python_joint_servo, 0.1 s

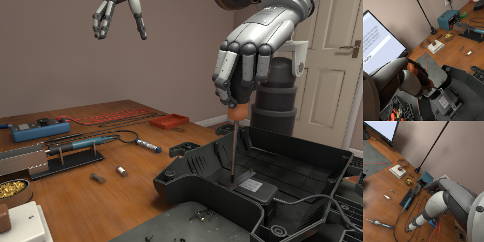R joints 107 34 -106 109 -125 70 -95, 593 -68 281, 0 0 -100, 100 0 0, 81, tips 13 -10 103, 18 89 104, 3 90 105, -11 90 102, -24 88 86. L joints 77 62 -83 107 56 -53 52, 583 241 192, -7 -12 -99, -100 7 6, 20, tips 13 -24 104, 20 -55 105, 6 -57 104, -9 -36 47, -18 -35 43. Torso joints 263. Camera 836 427 254, -61 -73 -30, -77 63 1
right.servo_j([1.875, 0.602, -1.858, 1.909, -2.177, 1.216, -1.660])
right.gripper.move(0.081)
right.move_thumb(0.013, -0.010, 0.103)
right.move_index(0.018, 0.089, 0.104)
right.move_middle(0.003, 0.090, 0.105)
right.move_ring(-0.011, 0.090, 0.102)
right.move_little(-0.024, 0.088, 0.086)
left.servo_j([1.339, 1.078, -1.446, 1.859, 0.971, -0.933, 0.913])
left.gripper.move(0.020)
left.move_thumb(0.013, -0.024, 0.104)
left.move_index(0.020, -0.055, 0.105)
left.move_middle(0.006, -0.057, 0.104)
left.move_ring(-0.009, -0.036, 0.047)
left.move_little(-0.018, -0.035, 0.043)
torso.move(0.263)

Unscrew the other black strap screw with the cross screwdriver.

right.servo_j([1.872, 0.601, -1.859, 1.906, -2.178, 1.214, -1.660])
left.servo_j([1.360, 1.085, -1.459, 1.762, 1.303, -0.811, 0.356])
left.gripper.move(0.005)
left.move_thumb(0.015, -0.044, 0.097)
left.move_index(0.018, -0.047, 0.103)
left.move_middle(0.005, -0.049, 0.101)
left.move_ring(-0.009, -0.036, 0.046)
